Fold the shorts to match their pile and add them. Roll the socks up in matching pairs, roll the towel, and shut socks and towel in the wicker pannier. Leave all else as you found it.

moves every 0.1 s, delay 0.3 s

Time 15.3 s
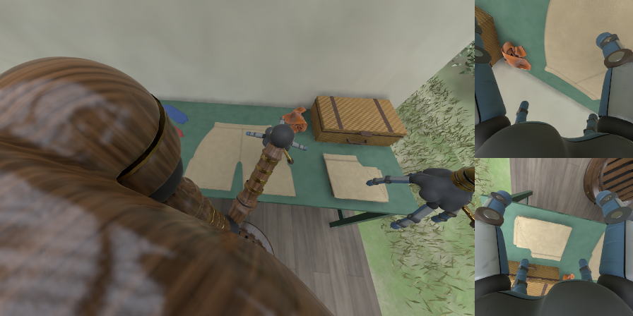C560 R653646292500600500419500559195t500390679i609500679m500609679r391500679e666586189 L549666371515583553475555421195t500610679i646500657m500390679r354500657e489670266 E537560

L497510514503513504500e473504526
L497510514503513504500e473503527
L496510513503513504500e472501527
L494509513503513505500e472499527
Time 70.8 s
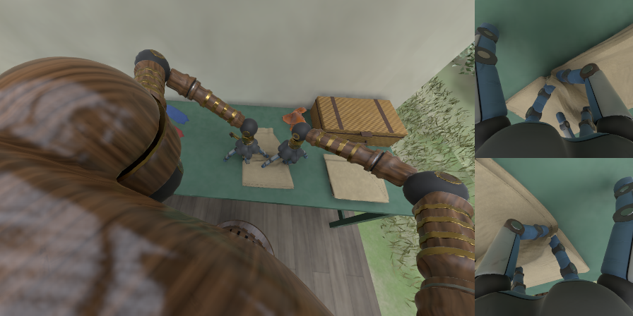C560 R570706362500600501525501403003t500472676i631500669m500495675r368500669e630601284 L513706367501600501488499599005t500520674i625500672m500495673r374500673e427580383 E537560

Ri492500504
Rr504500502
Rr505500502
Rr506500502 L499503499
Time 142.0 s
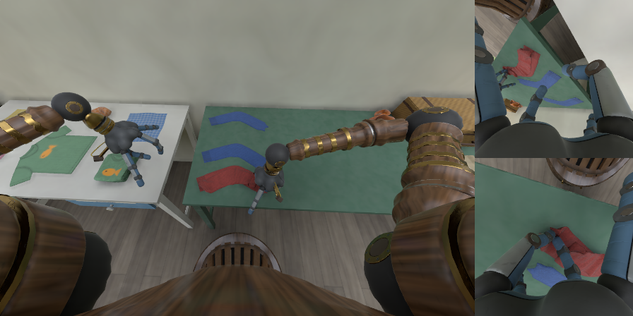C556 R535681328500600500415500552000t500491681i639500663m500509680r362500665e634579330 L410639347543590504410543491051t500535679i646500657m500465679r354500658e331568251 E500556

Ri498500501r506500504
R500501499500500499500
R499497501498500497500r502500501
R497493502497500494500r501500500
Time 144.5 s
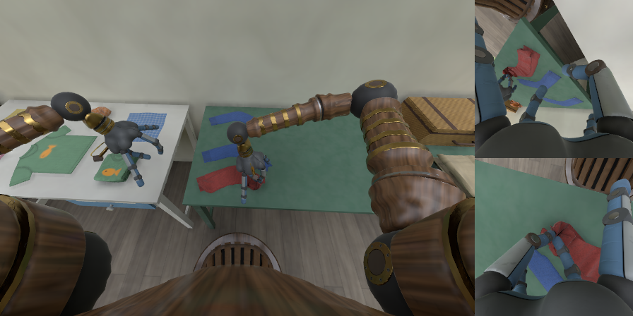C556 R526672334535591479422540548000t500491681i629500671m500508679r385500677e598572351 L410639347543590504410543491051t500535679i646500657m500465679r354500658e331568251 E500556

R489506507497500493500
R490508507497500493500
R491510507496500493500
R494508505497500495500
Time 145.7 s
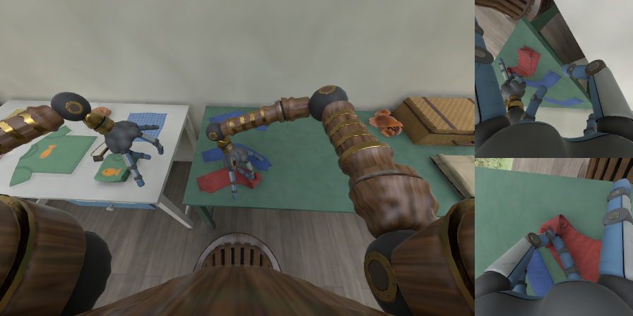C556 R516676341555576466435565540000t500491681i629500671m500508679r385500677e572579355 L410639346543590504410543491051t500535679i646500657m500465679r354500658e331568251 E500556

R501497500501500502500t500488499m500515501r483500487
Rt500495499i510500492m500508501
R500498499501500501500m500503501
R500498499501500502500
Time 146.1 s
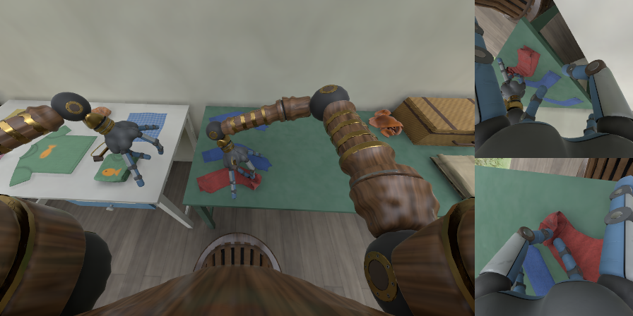C556 R516676341554577467434564540008t500485679i633500668m500512677r367500668e574579355 L410639346543590504410543491051t500535679i646500657m500465679r354500658e331568251 E500556

R500497500
R500497500501500501500
hold
hold
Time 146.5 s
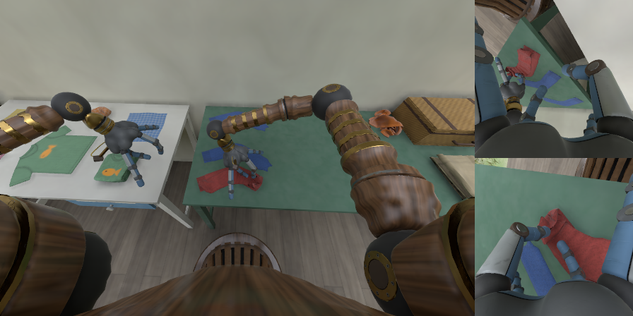C556 R516675342553579468433562541027t500477678i646500658m500523679r355500658e575578355 L410639346543590504410543491051t500535679i646500657m500465679r354500658e331568251 E500556

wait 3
R501499498
hold
hold
R501498499500500501500
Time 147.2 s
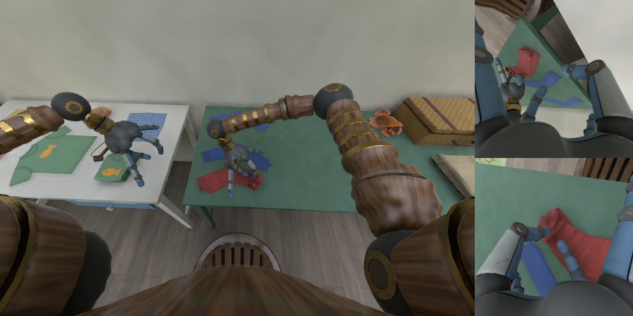C556 R516674342552580468432560542027t500477678i646500658m500523679r355500658e575578355 L410639346543590504410543491051t500535679i646500657m500465679r354500658e331568251 E500556

R500491500502500504500
R499484501505500508500e517486499
R501482500507500511500e524481498
R503485498507500512500
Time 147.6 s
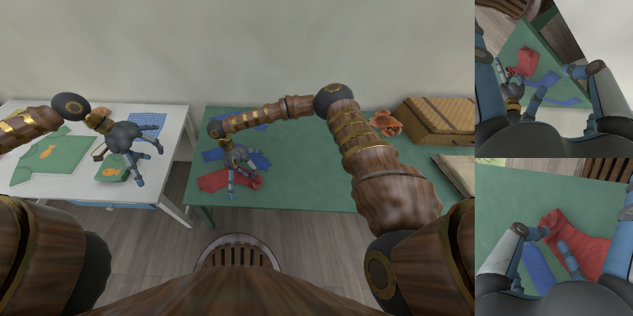C556 R516674342552580468432560542027t500477678i646500658m500523679r355500658e576578355 L410639346543590504410543491051t500535679i646500657m500465679r354500658e331568251 E500556

R506488496508500513500
R509489494508500513500
R512491491508500513500
R515492490508500514500
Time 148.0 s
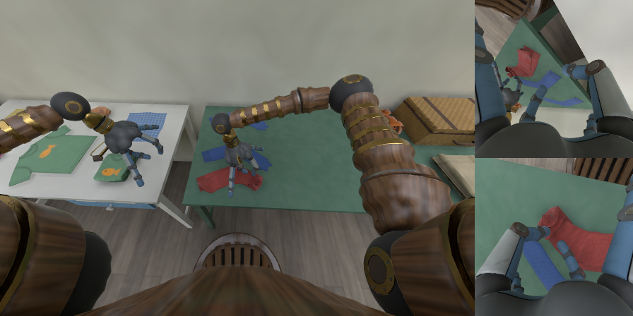C556 R515668342541588475425548546027t500477678i646500658m500523679r355500658e586570354 L410639346543590504410543491051t500535679i646500657m500465679r354500658e331568251 E500556

R518494488508501514500
R519496487507501512500
R512498490504500508500
hold
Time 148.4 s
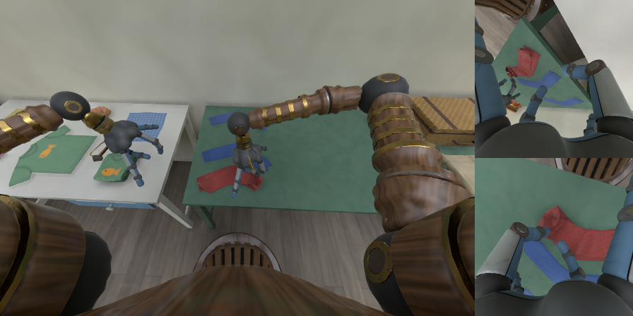C556 R519663340520597488417523550027t500477678i646500658m500523679r355500658e606567348 L410638346543590504410544491051t500535679i646500657m500465679r354500658e331568251 E500556

R500500500500500500500
hold
R502500499t500497500m500503500
R505504496502500503500t500495500m500505500e507500495
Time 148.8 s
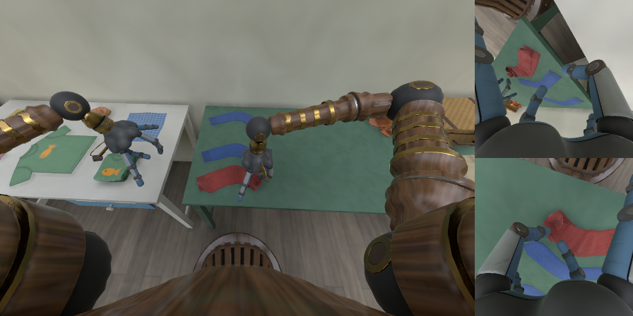C556 R523663337507600495415509552027t500477678i646500658m500523679r355500658e619568342 L410638347543590505410543491051t500535679i646500657m500465679r354500658e331568251 E500556

R508509494504500505500
R509511493504500506500
R509512494504500506500
R507512495504500506500
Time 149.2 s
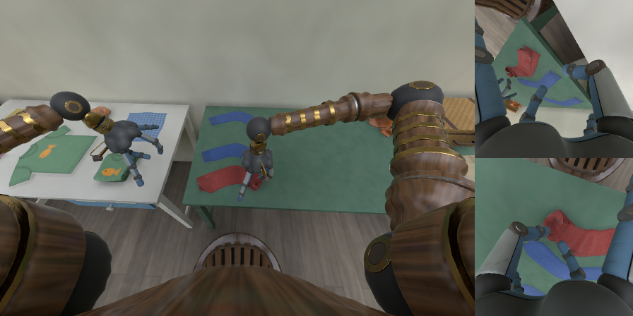C556 R523663337508600495415509552029t500475678i646500658m500524679r355500658e620568341 L410638347543590504410544491051t500535679i646500657m500465679r354500658e331568251 E500556

R505512496504501506500
R504512497504501505500
R503512498503500504500
R502512499
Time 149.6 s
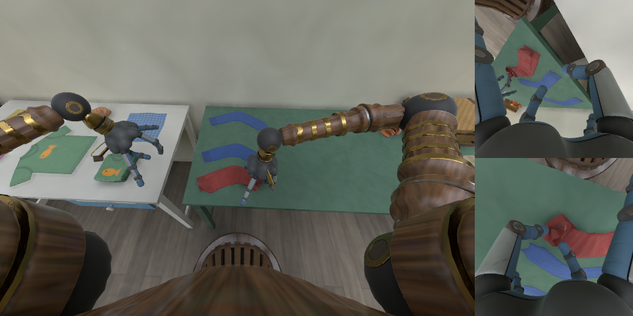C556 R526669335499600501415499552036t500472678i646500658m500528679r355500658e629573335 L410639347543590504410543491051t500535679i646500657m500465679r354500658e331568251 E500556

R501513499
R501514499
R501513499
R501507499
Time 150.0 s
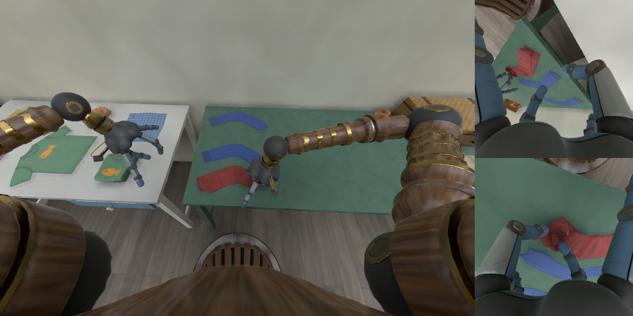C556 R527674334492600505415491552037t500472678i646500658m500528679r355500658e633578331 L410639347543590504410543491051t500535679i646500657m500465679r354500658e331568251 E500556

hold
hold
hold
R501500499
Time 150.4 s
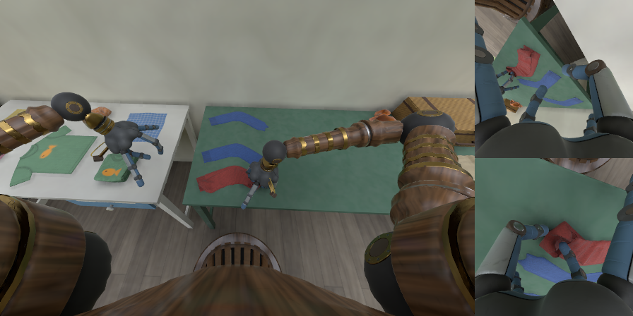C556 R527680334492600505415491552036t500472678i646500658m500528679r355500658e633582330 L410639347543590504410543491051t500535679i646500657m500465679r354500658e331568251 E500556

R501501499
R501502499
hold
R501501499
hold
R501501499
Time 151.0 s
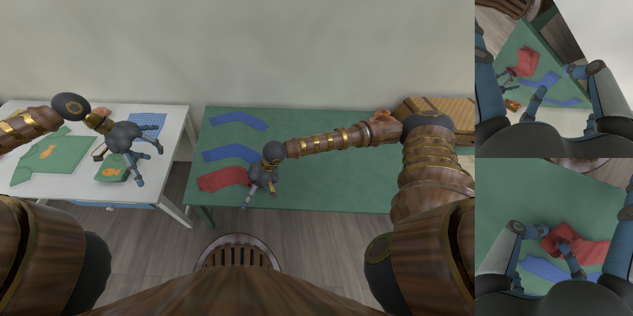C556 R527680334492600505415490552036t500472678i646500658m500528679r355500658e633582330 L410639347543590504410543491051t500535679i646500657m500465679r354500658e331568251 E500556

Rm500501501
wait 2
R500501499t500504500m500496500
Rm500495500
R499501500t500504500
R499500500t500504500m500495500
R499501500t500504500m500495500
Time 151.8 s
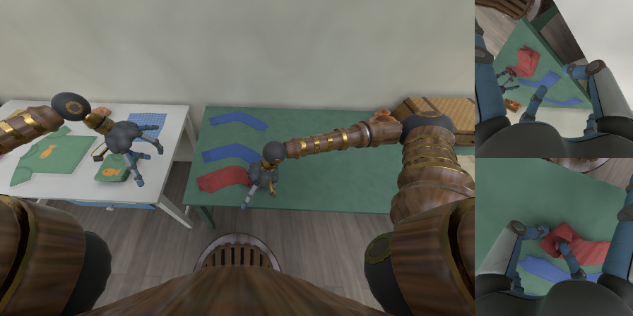C556 R527681334492600505415490552033t500474678i646500658m500526679r355500658e633582330 L410639347543590504410543491051t500535679i646500657m500465679r354500658e331568251 E500556

R499501501t500504500
R499501501t500504500m500495500
R499500500t500504500m500496500
R499500500t500504500m500496500
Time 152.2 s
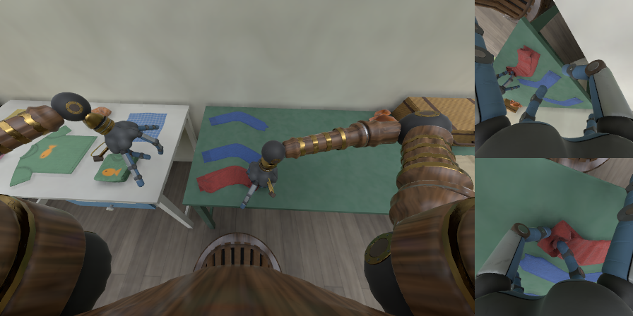C556 R526681335492600505415490552022t500479679i646500658m500521679r355500658e632582331 L410639347543590504410543491051t500535679i646500657m500465679r354500658e331568251 E500556

R499501501t500504500m500496500
R499501501t500504500m500496500
R499501501t500505500m500496500
R499500501t500505500m500496500
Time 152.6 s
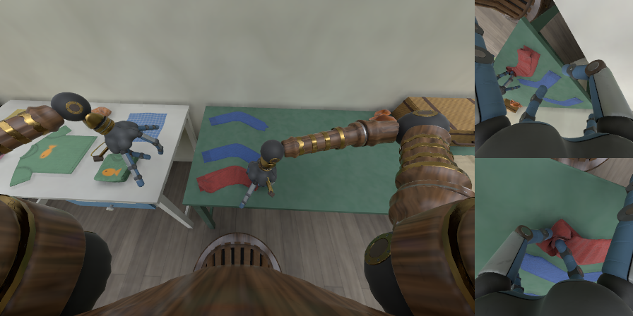C556 R525680335492600505415490552013t500483679i646500658m500516679r355500658e632582331 L410639347543590504410543491051t500535679i646500657m500465679r354500658e331568251 E500556

R499500500t500505500m500496500
R499501500t500505500m500496501
Rt500506499m500495500
Rt500504498m500498499
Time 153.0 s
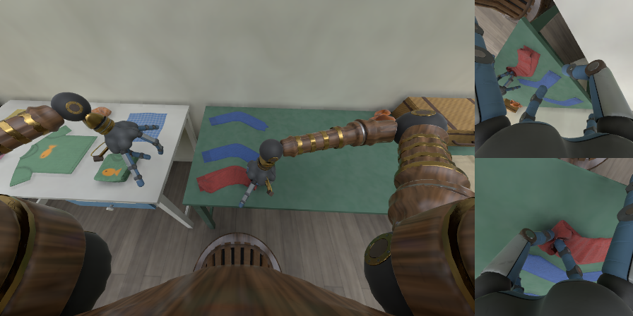C556 R524680336492600505415490552004t500488679i646500658m500512679r355500658e631583332 L410639347543590504410543491051t500535679i646500657m500465679r354500658e331568251 E500556

Rt500509496i497500502m500492496r502500502
Rt500512494i493500506m500487493r508500506
Rt500513493i492500506m500485492
Ri492500506r508500506
R500499500499500498500i492500506r508500506
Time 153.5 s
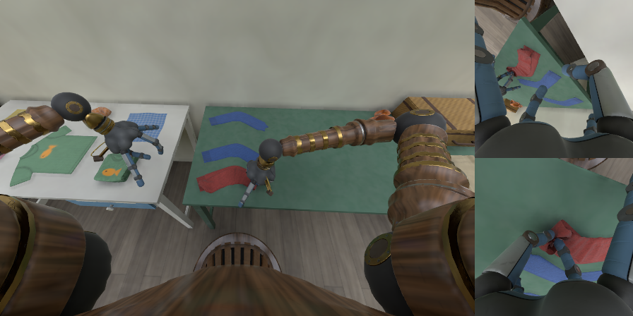C556 R524680336492600505415490552002t500489681i645500658m500511680r355500658e630583333 L410639347543590504410543491051t500535679i646500657m500465679r354500658e331568251 E500556

R499494501497500495500i492500505r508500505
R497490502495500492500i492500505r508500505
R496488502494500491500i492500505r508500505
R496489502494500491500i492500505r508500505
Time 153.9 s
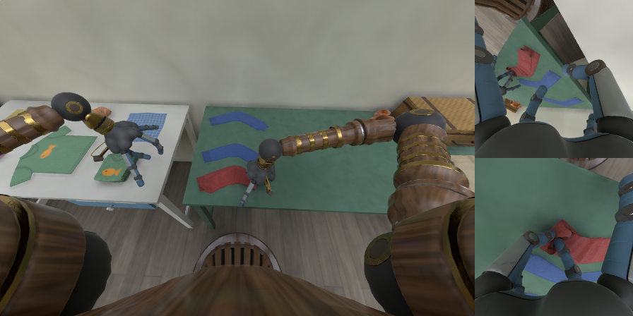C556 R524680336492600505415491552001t500490681i637500665m500511680r363500665e629582333 L410639347543590504410543491051t500535679i646500657m500465679r354500658e331568251 E500556

R496491502494500491500i492500505r509500505
R496492502494500491500i491500504r509500504
R495493503495500491500i492500504r507500503
R494494504495500492500
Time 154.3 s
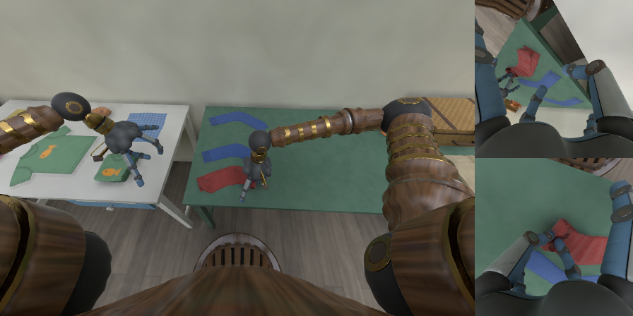C556 R523675337505600497415506553001t500490681i626500672m500511680r375500672e620578340 L410639347543590504410543491051t500535679i646500657m500465679r354500658e331568251 E500556

R493496504494500492500
R493497504494500491500r501500501e470497513
R493498503495499491500e467495513
R494500503496499492500e472500510
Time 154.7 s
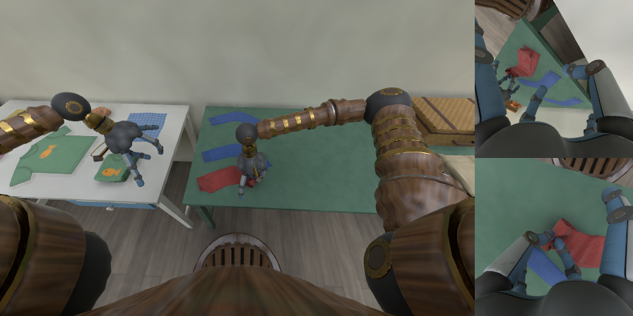C556 R521673338518598489417522551001t500490681i617500676m500510680r383500676e608575347 L410639347543590504410543491051t500535679i646500657m500465679r354500658e331568251 E500556

R494502503496500493500e473504508
R494505504496500493500
R494508504496500493500
R494511503496500494500
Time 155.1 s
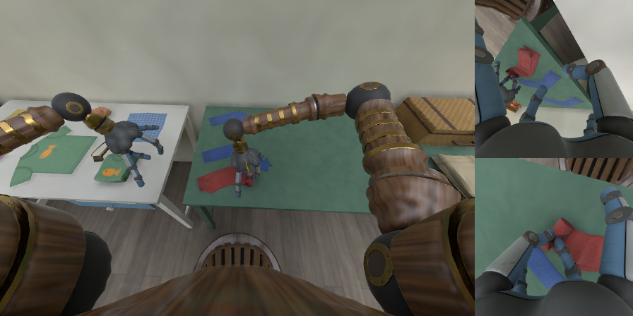C556 R518672340531593481420536548001t500490681i616500677m500510680r384500677e596574351 L410639347543590504410543491051t500535679i646500657m500465679r354500658e331568251 E500556

R494512504497500494500
R495510502497500495500
R498505500
R501501500500500499500
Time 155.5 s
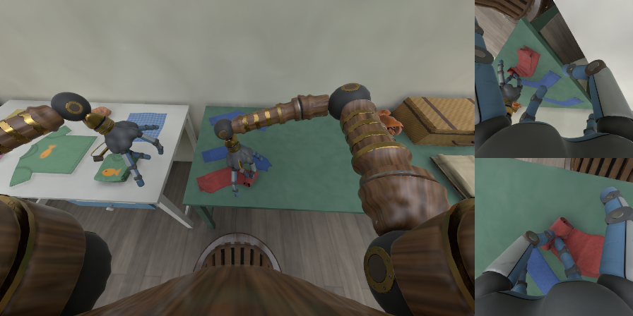C556 R516674341539589476424546546001t500489681i616500677m500510680r384500677e585577353 L410639346543590504410543491051t500535679i646500657m500465679r354500658e331568251 E500556

hold
R501500499
R500500499500500500500
R497500501498500497500
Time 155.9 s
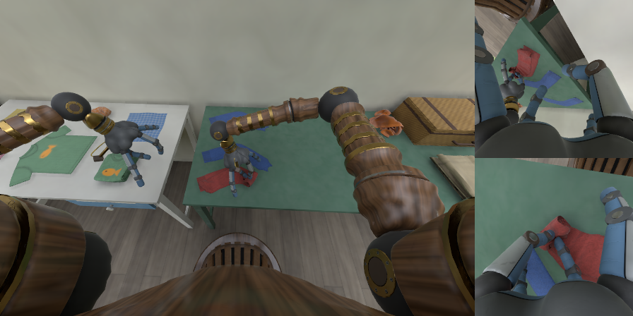C556 R514678342545585472427552544001t500489681i616500677m500510680r384500677e580580354 L410639346543590504410543491051t500535679i646500657m500465679r354500658e332568251 E500556

R495499502497500495500
R497500501498500496500
hold
hold
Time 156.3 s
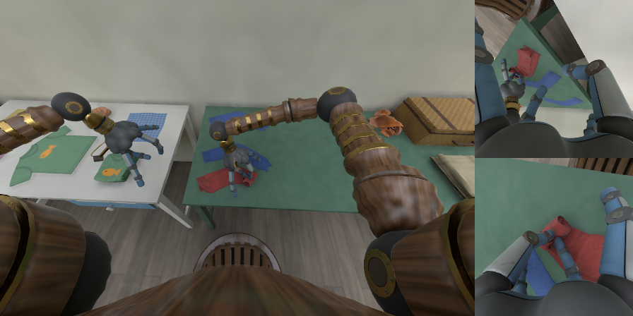C556 R514678343546584472429554544001t500489681i616500677m500510680r384500677e578580354 L410639347543590504410543491051t500535679i646500657m500465679r354500658e331568251 E500556

R500498499500500501500
R499497500t500509494i504500498m500490493r496500498
R499497500501500501500t500498497i517500491m500501497r483500491
R499497500501500501500t500486500i522500487m500512499r483500491
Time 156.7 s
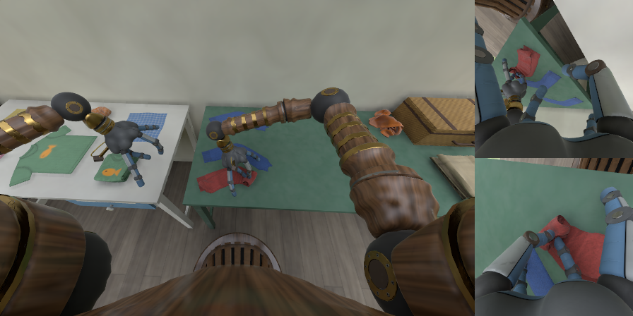C556 R513678343549582470431558543001t500489681i616500677m500510680r384500677e575581354 L410639346543590504410543491051t500535679i646500657m500465679r354500658e332568251 E500556

R499497500501500502500t500486499i516500490m500515500r480500487
R500497500t500488500i516500488m500515502r486500489
R500497500t500496499i511500491m500508501r488500490
R499497500501500501500m500502501r492500493
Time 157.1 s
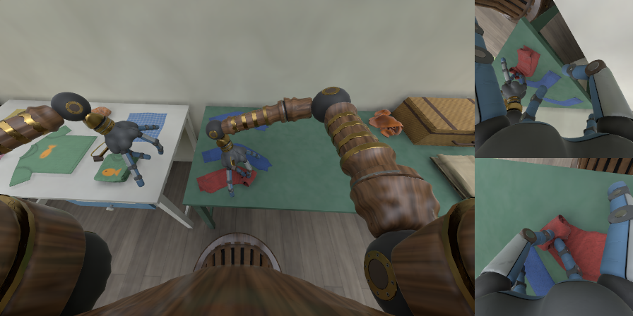C556 R512677343548582470430557543007t500486679i630500670m500512677r371500671e575580355 L410639346543590504410543491051t500535679i646500657m500465679r354500658e331568251 E500556

R499497500t500501500
R500497500501500501500
R500498499500500501500
R501499499e497496501
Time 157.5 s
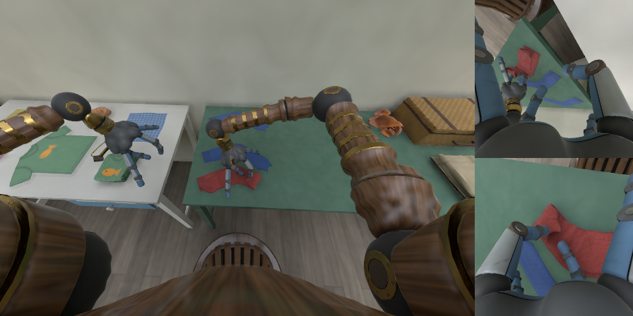C556 R511676344547583471429555544031t500474679i644500659m500525679r357500660e576580355 L410639346543590504410543491051t500535679i646500657m500465679r354500658e331568251 E500556

Re496497501
hold
R500498499501500501500
R499490500503500504500
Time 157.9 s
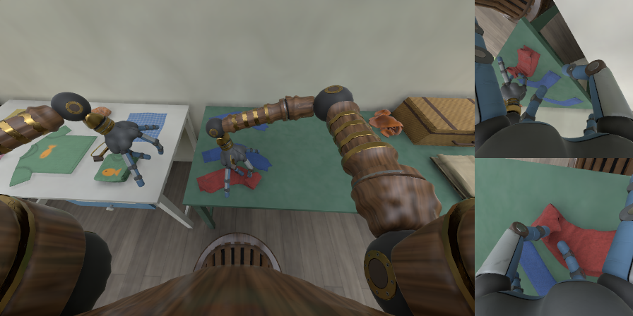C556 R511675344546584471428554544030t500475679i646500657m500525679r354500657e576579355 L410639346543590504410543491051t500535679i646500657m500465679r354500658e331568251 E500556

R497483501505500508500
R499482500506500510500
R503485498508500512500
R506487496508500513500
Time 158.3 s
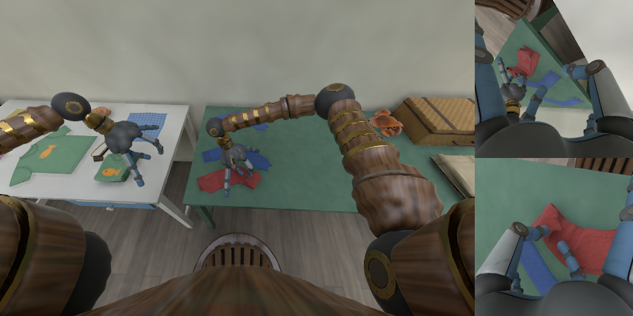C556 R511674344544586473427552545030t500475679i646500657m500525679r354500657e578577355 L410639346543590504410543491051t500535679i646500657m500465679r354500658e332568251 E500556

R509489495508500514500
R512491493509500514500e545494486
R516492490509500514500e548495482
R519494488509500514500e552500477
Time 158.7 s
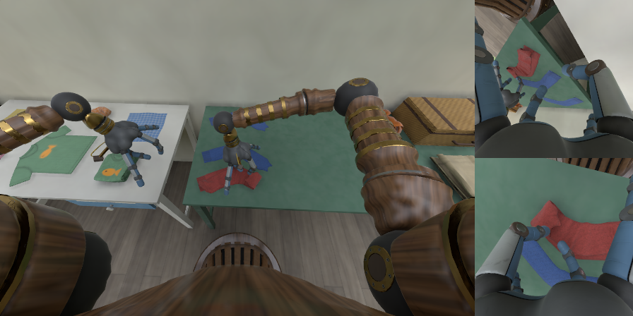C556 R510668344531593482420536549030t500475679i646500657m500525679r354500657e591572353 L410639346543590504410544491051t500535679i646500657m500465679r354500658e331568251 E500556

R519496487508500514500e550503474
R513498491504500509500e531503482
R505499496501500503500e510501494
Re500502500
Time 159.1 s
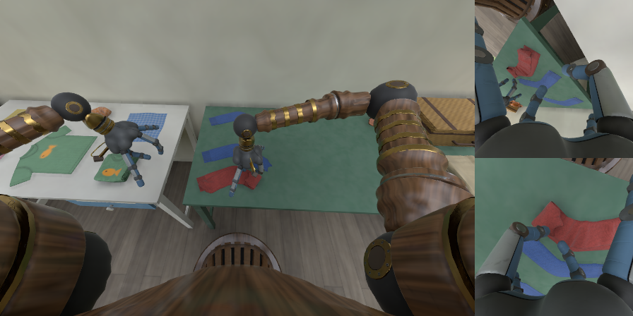C556 R515665342510599495415511552030t500475679i646500657m500525679r354500657e612571345 L410639346543590504410544491051t500535679i646500657m500465679r354500658e331568251 E500556

R500500500
R502500499
R507504495502500502500
R512508492503500505500
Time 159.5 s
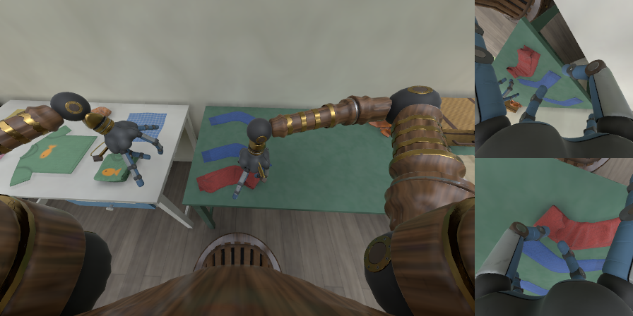C556 R518664339499600500415499552030t500475679i646500657m500525679r354500657e620571341 L410639347543590504410543491051t500535679i646500657m500465679r354500658e331568251 E500556

R513509491503500506500
R512510492504500506500
R509512494504500505500
R507512495503500505500
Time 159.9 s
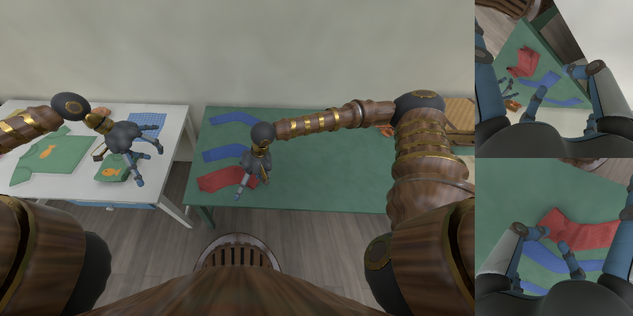C556 R520665338498600502415497552030t500475679i646500657m500525679r354500657e625573338 L410639347543590504410543491051t500535679i646500657m500465679r354500658e331568251 E500556

R505512497503500504500
R503513497502501503500
R501513498501501502500
R501514499e501507498
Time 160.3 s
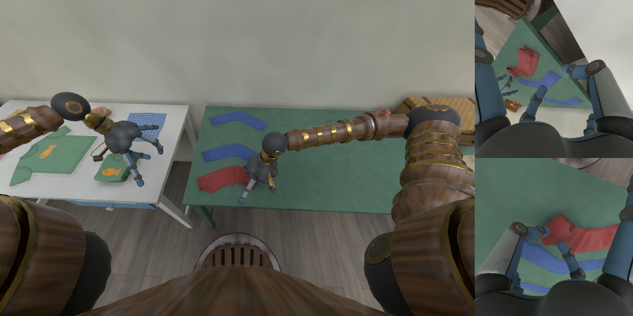C556 R524671336488599507415486551030t500475679i646500657m500525679r354500657e634578331 L410639347543590504410543491051t500535679i646500657m500465679r354500658e331568251 E500556

R501515499
R501514499
R501508500
hold
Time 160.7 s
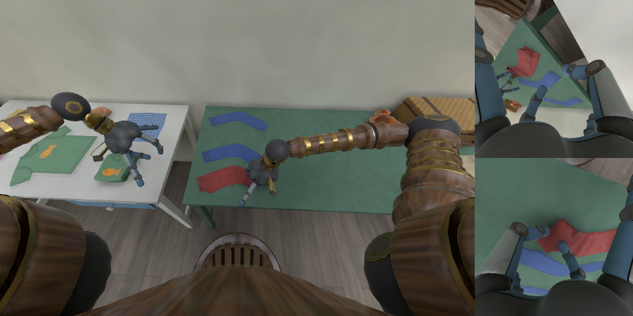C556 R524676336485598509416483552030t500475679i646500657m500525679r354500657e636583328 L410639347543590504410543491051t500535679i646500657m500465679r354500658e331568251 E500556

Rm500501500
hold
Rt500502500m500498500
R500501499501499502500t500504500m500496500
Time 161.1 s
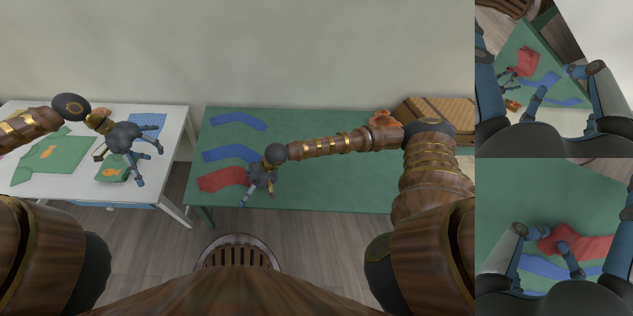C556 R524681336485598509416483552029t500476679i646500657m500524679r354500657e636585327 L410639347543590504410543491051t500535679i646500657m500465679r354500658e331568251 E500556

R499501499502499503500t500505500
R499501499502500503500t500504500m500496500
R499501499502500503500t500504500m500496500
R499501500502500503500t500504500m500496500
R499501500502500504500m500496500
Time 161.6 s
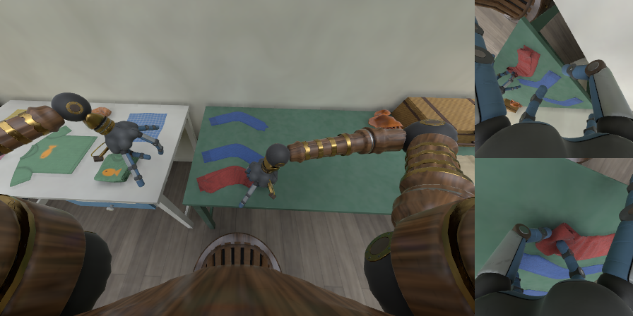C556 R524681336482598511416479551021t500481678i646500657m500521679r354500657e637586326 L410639347543590504410543491051t500535679i646500657m500465679r354500658e331568251 E500556

R499501500502500504500t500504500m501496500
R499501500503500504500t500503501m501496501
R499501500504500505500t500503501m501496501
R500501500504500507500t500504500m501495500
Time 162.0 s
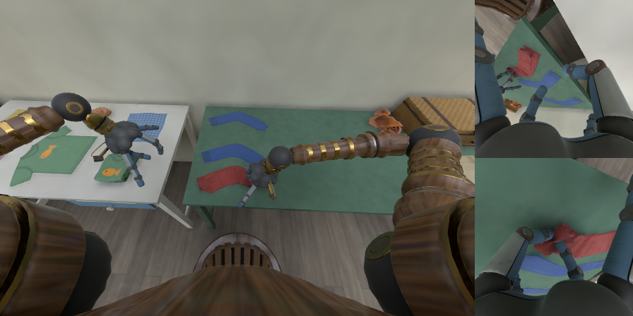C556 R523681336478596514418474550011t500485678i646500657m499516678r354500657e639588323 L410639347543590504410543491051t500535679i646500657m500465679r354500658e331568251 E500556

R500502500504500508500t500505500m500494499
R500502500505500508500t500505500m500493499
R500501500504500506500t500503498i499500501m500493496r501500501
Rt500507496i495500504m500486493r504500504
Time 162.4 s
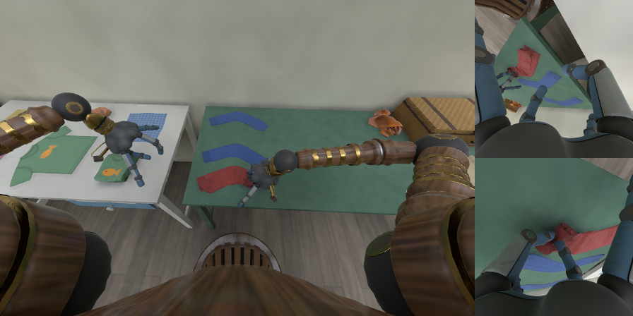C556 R522681337470593518420464548005t500489679i646500657m500513680r354500657e644591318 L410639347543590504410543491051t500535679i646500657m500465679r354500658e331568251 E500556

R499502500t500511494i492500506m500481490r508500506
Ri492500506r508500506
Ri492500506r508500506
Rt500510494i492500506r508500506
